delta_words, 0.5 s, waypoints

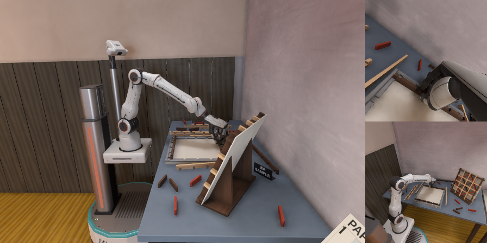R 221 510 1217, 10 99 -1, 99 -10 -6, 4, tips 21 53 176, 34 78 178, 9 79 177, -15 61 79, -31 60 72. Base. Camera 554, -1 29 96, 100 3 0

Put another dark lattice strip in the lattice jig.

R down 1 tipaway 0 open 4t500498500i500502500m500502500r500500500l501500500 B500500500
